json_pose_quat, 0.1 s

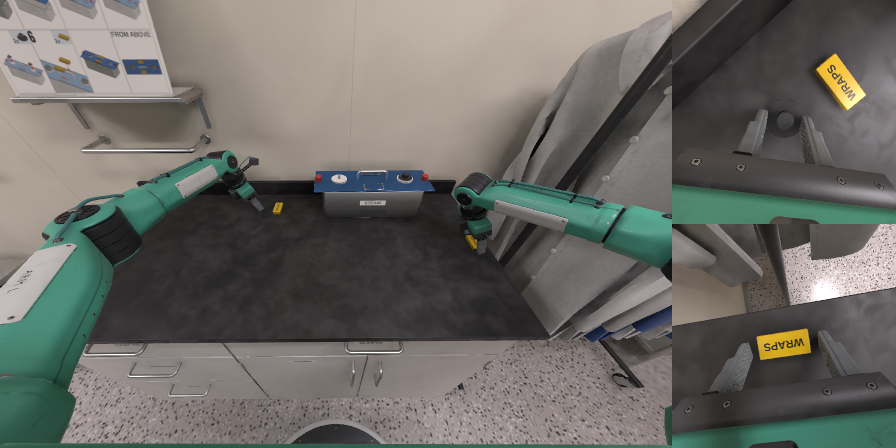R 646 -443 20, 1 -39 -92, -100 -2 -1, 78. L 836 305 18, 22 -25 -94, -77 -64 -1, 39. Base. Head 0 41. Camera 141 0 536, 75 0 -66, 0 -100 0
{"right": {"position": [0.646, -0.443, 0.020], "rotation": [0.138, 0.698, -0.688, 0.144], "gripper": 0.078}, "left": {"position": [0.836, 0.305, 0.018], "rotation": [0.066, 0.892, -0.419, 0.156], "gripper": 0.039}, "base": [0.000, 0.000, 0.000], "head": [0.002, 0.720]}

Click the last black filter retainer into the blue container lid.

{"left": {"position": [0.836, 0.305, 0.019], "gripper": 0.000}}
